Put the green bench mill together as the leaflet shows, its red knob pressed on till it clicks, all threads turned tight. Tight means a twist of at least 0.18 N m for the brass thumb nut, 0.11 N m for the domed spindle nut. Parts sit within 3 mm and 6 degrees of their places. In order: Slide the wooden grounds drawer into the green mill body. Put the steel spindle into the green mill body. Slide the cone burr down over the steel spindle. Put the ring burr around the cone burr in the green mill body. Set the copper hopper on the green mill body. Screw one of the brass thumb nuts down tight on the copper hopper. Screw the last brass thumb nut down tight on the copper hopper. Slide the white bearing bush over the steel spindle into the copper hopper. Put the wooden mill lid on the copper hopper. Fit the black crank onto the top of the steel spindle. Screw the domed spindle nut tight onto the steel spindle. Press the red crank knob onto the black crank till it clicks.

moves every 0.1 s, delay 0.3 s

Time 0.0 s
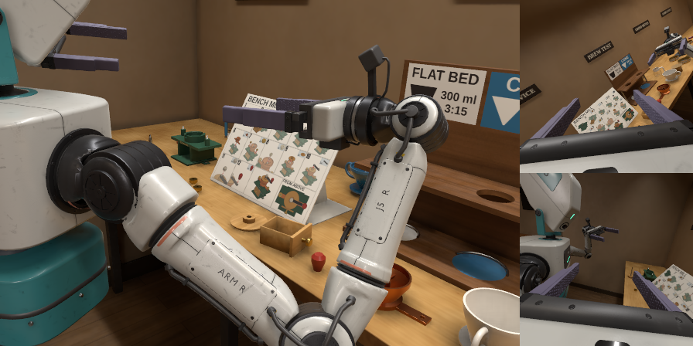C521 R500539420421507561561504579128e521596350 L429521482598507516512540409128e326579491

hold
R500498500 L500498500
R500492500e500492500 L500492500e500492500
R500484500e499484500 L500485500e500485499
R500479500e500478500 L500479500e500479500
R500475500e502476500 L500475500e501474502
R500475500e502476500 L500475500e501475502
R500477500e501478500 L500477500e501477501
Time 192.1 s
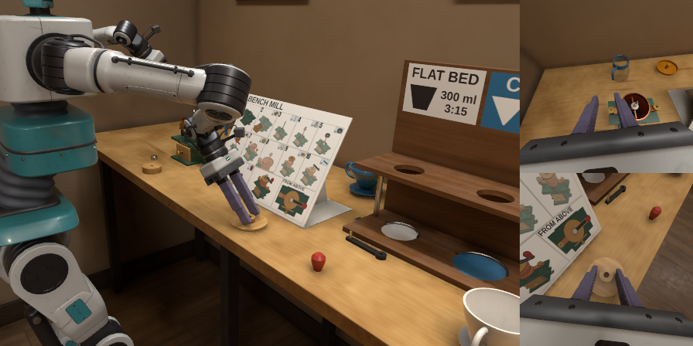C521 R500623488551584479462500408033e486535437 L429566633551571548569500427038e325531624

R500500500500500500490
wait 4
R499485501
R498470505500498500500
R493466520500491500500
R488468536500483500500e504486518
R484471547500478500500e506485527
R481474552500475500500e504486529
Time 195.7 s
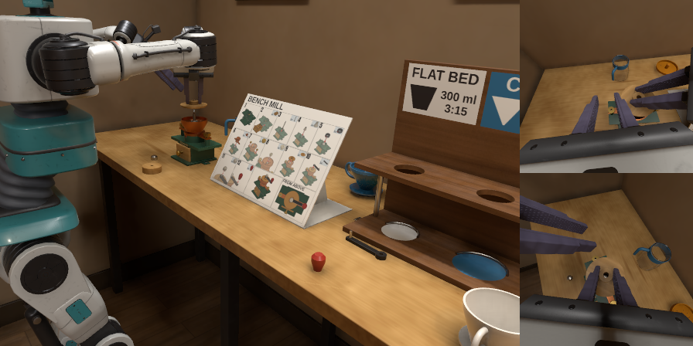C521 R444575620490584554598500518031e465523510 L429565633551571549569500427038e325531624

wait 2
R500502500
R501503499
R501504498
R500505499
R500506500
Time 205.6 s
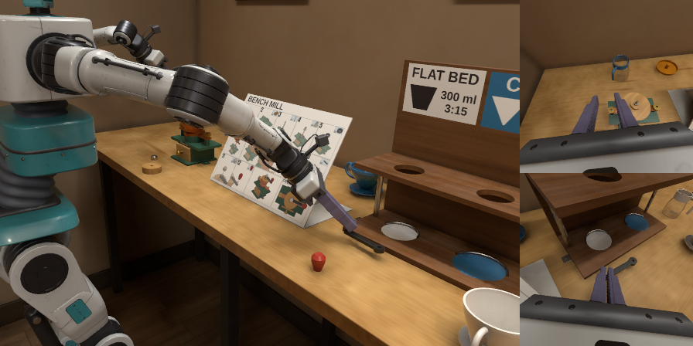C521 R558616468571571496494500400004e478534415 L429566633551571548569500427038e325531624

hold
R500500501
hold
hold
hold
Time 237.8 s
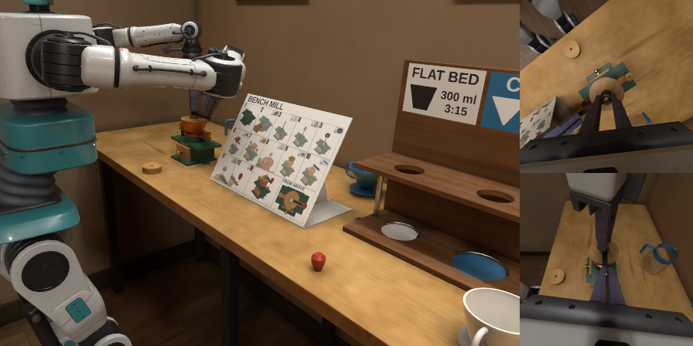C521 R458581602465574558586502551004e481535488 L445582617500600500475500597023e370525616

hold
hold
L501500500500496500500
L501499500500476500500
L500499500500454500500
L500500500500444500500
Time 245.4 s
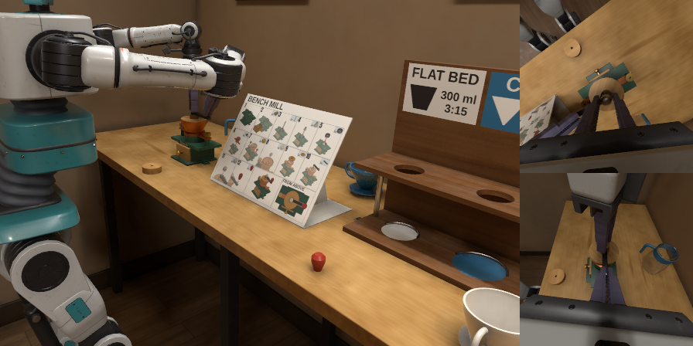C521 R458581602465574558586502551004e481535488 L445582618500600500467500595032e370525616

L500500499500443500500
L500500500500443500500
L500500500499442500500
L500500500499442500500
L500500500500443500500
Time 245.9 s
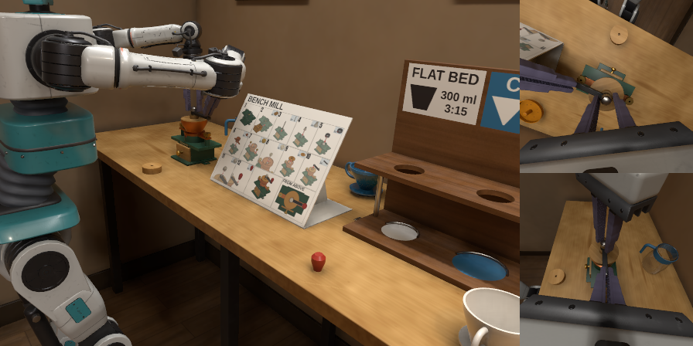C521 R458581602465574558586502551004e481535488 L445582617500600501402500519032e370526616

L500500500500443500500
L500500500500443500500
L500500500500443500500
L500500500500443500500
L500500500500443500500
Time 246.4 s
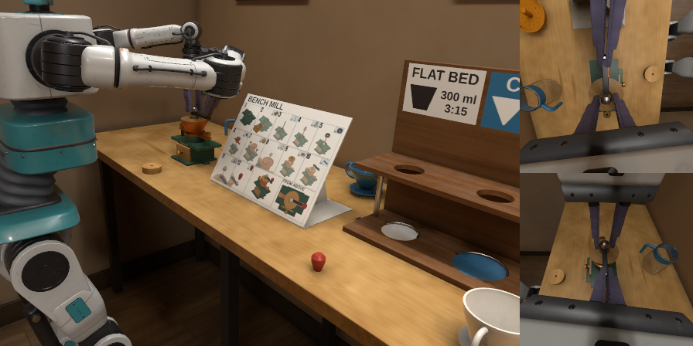C521 R458581602465574558586502551004e481535488 L445582617500600500438500421032e370527616

L500500500500442500500
L500500500500442500500
L500500500500443500500
L500500499499443500500
L500500499499443500500
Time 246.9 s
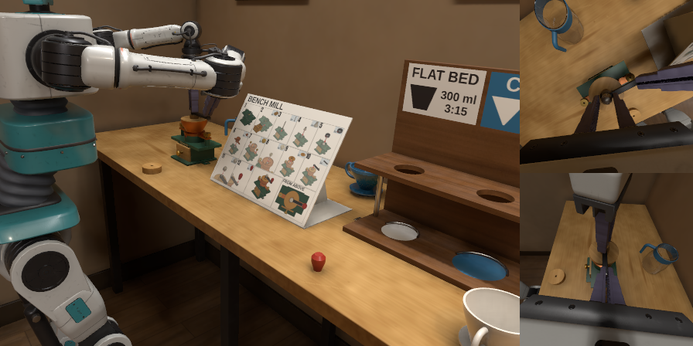C521 R458581602465574558586502551004e481535488 L445582618500600500542500409032e370527616

L500500500500443501500
L500500501500443501500
L500500500500443500500
Re500500501 L500500500500442500500e499498500
L500500500500442501500
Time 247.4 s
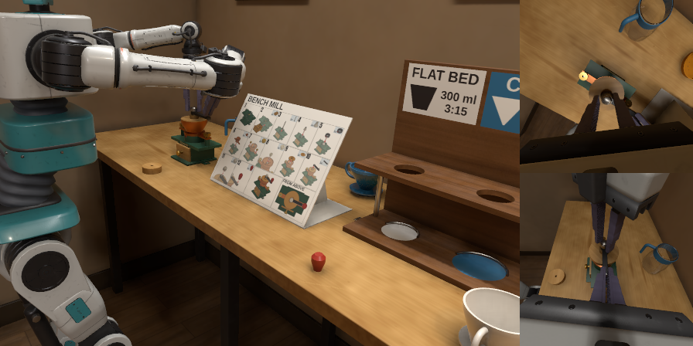C521 R458581602465574558586502551004e481535488 L445582617500600500600500495032e371528616

L500499501500443501500
L500500500500447500468
L500500500500467500500
L500500500500489500500
L500500500500498500500
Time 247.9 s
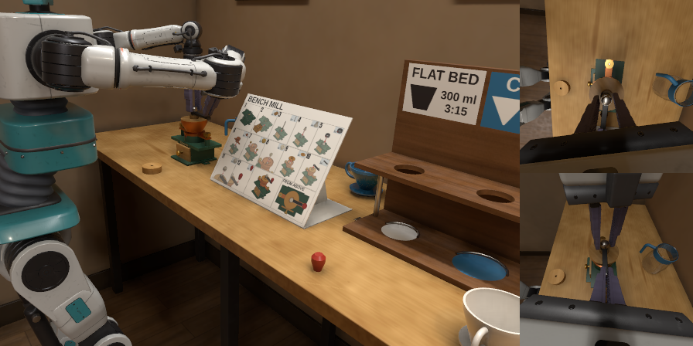C521 R458581602465574558586502551004e481535488 L445582618500600500551500586032e371528616

hold
hold
hold
hold
hold
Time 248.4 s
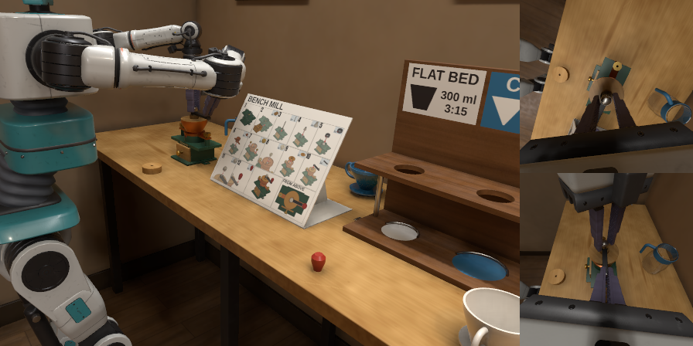C521 R458581602465574558586502551004e481535488 L445582618500600500533500595032e371528616

hold
L500500500500504500500
L500500500500525500500
L500500500500546500500
L500500500500555500500
L500500499500557500500
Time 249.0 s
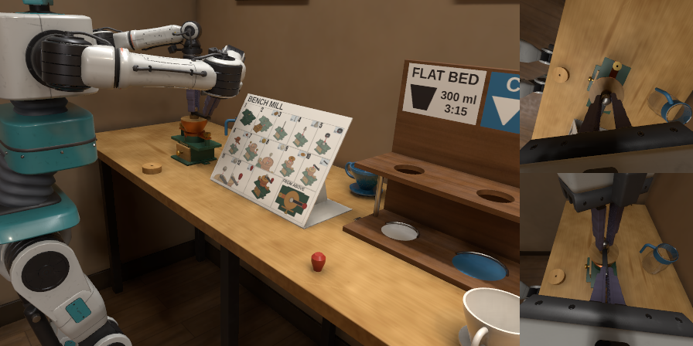C521 R458581602465574558586502551004e481535488 L445582618500600500535500594023e371528616

L500500499500557500500
L500500499500558500500
L500500499500558500500
L499500499500557500500
L499500499500557500500
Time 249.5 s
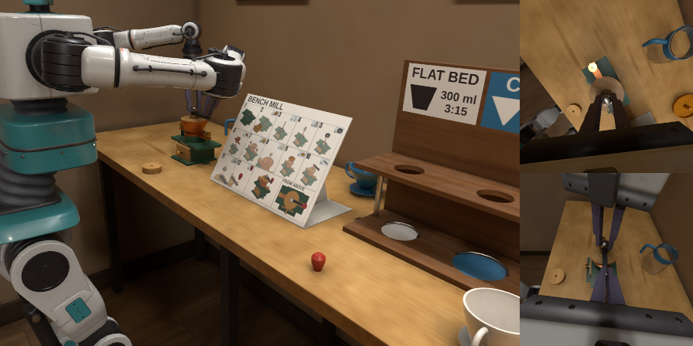C521 R458581602465574558586502551004e481535488 L445582618500600500598500522023e371528616

L499500500499558500500
L499500500499558500500
L499500500500557500500
L499500500500557500500
L499500500500557500500
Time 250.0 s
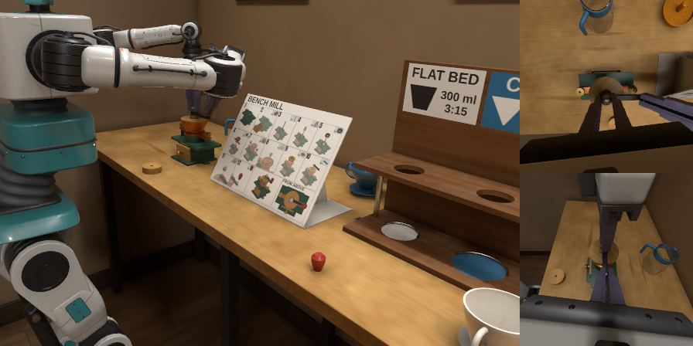C521 R458581602465574558586502551004e481535488 L445582618500600500564500423023e370527616

L499500500500557500500
L499500500500557500500
L499500500500557501500
L499500500500557501500
L499500501500558500500
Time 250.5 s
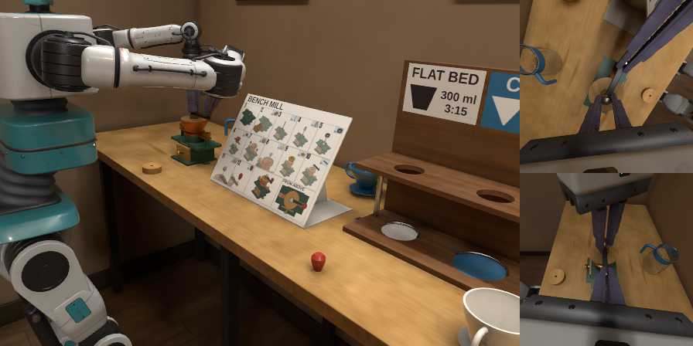C521 R458581602465574558586502551004e481535488 L445583617501600500461501408023e370526616

L499500501500558500500
L499500501500557500500
L500500501500557500500
L500500500501557500500
L500501500501557500500
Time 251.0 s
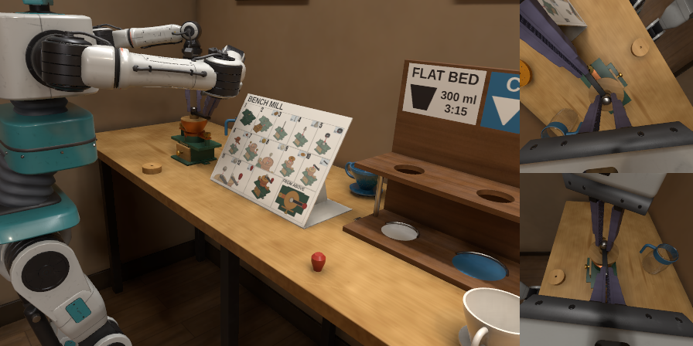C521 R458581602465574558586502551004e481535488 L445583617501600500400501493023e370526616

L500500500500557500500
L500500501500553500500
L500500500500534500500
hold
hold
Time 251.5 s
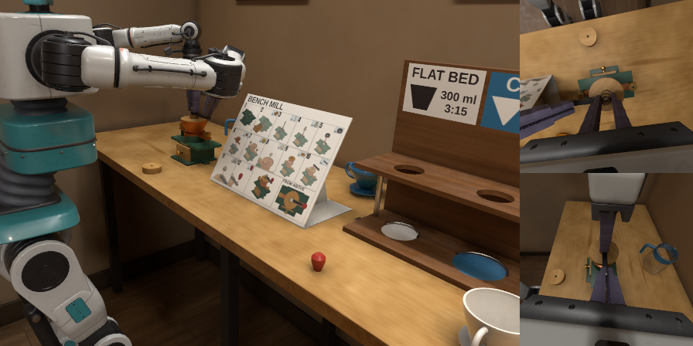C521 R458581602465574558586502550004e481535488 L445583617500600500447500585023e370525616

hold
L500500500500500500510
L500500500500500500509
hold
hold
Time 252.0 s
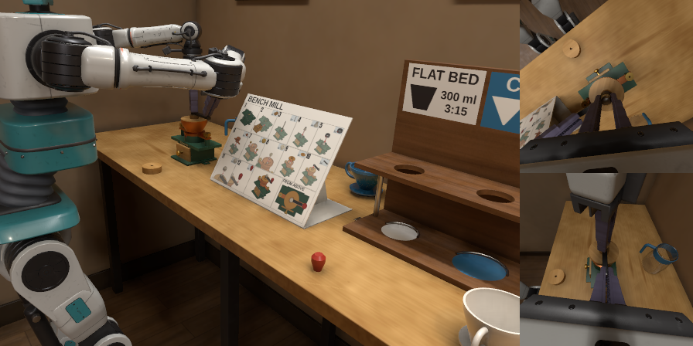C521 R458581602465574558586502551004e481535488 L445583617500600500475500597023e370525616

L500500500500487500500
L500500500500465500500
L500500500500450500500
L500500500500445500500
L500501500500444500500
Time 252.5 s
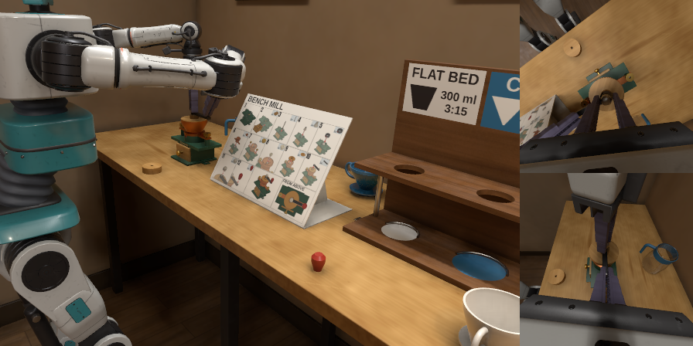C521 R458581602465574558586502551004e481535488 L445583618500600500467500594032e370525616

L500501500499444500500
L500500499499445500500
L500499500500445500500
L500500500500444501500
L500500500500444500500
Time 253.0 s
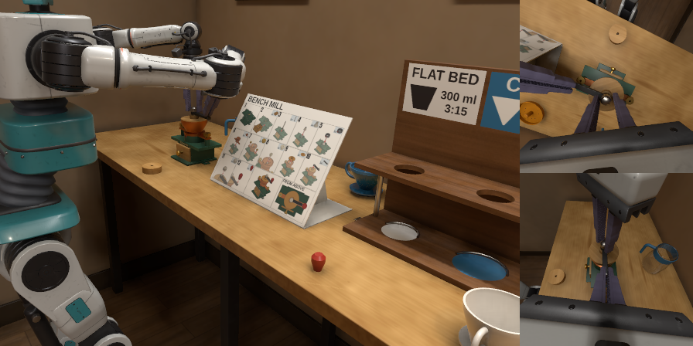C521 R458581602465574558586502551004e481535488 L445583618500600500402500522032e370526616

L500500500500445500500
L500500500500445500500
L500500500500444500500
L500500500500444500500
L500500500500444500500
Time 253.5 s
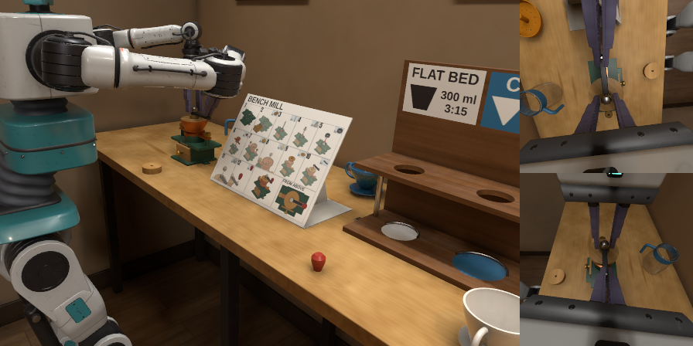C521 R458581602465574558586502551004e481535488 L445583618500600500433500426032e370526616

L500500500500445500500
L500500500500445500500
L500500500500444500500
L500500500500444500500
L500500500500445500500
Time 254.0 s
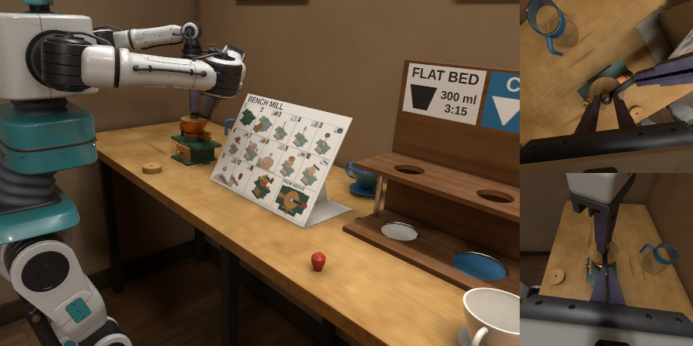C521 R458581602465574558586502551004e481535488 L445583618500600500533500405032e370527616

L500500500500445500500
L500500500500444500500
L500500500500444500500
L500500500500445500500
L500500500499445500500
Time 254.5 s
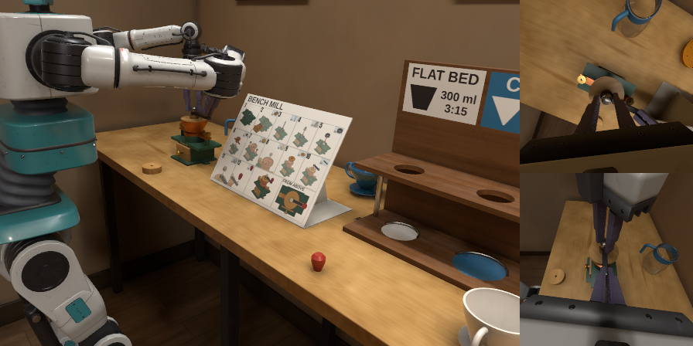C521 R458581602465574558586502551004e481535488 L445583618500600500598500482032e370528616

L500500500499444500500
L500500500500457501468
L500500499500480501500
L500500500500495500500
hold
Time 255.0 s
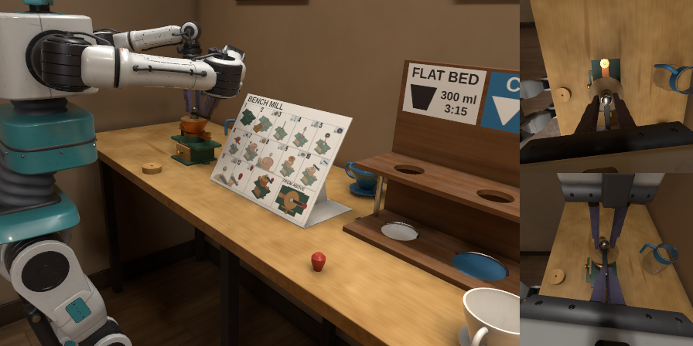C521 R458581602465574558586502551004e481535488 L445583618501600500563499577032e370529616

L500500500
hold
L500500500500513500500
L500500500500535500500
L500500500500550500500
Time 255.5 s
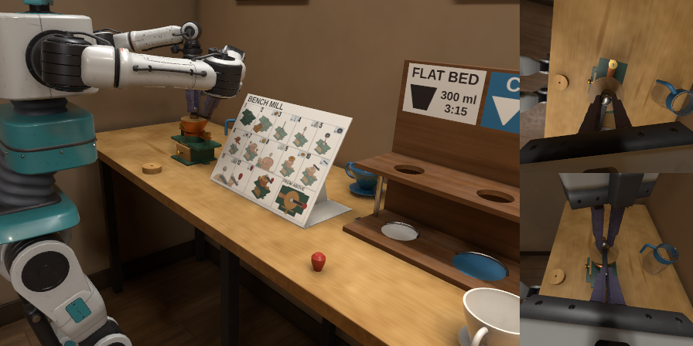C521 R458581602465574558586502551004e481535488 L445583618500600500548500588024e371529616

L500500500500555500500
L500500500500556500500
L500500500500556500500
L499500500500556500500
L499500500500556500500
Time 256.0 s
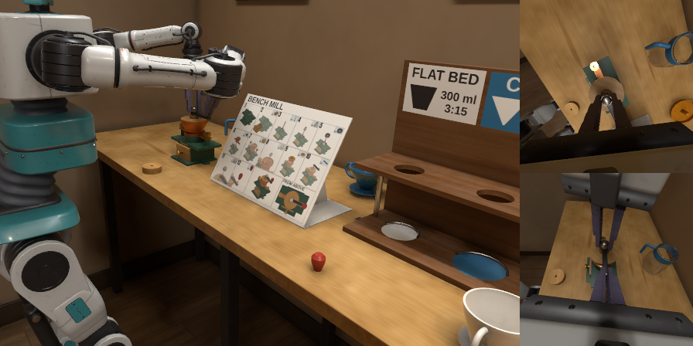C521 R458581602465574558586502551004e481535488 L445583618500600500596500529024e371529616

L499500500500555500500
L499500500500555500500
L499500500500556500500
L499500500500556500500
L499500500500556500500
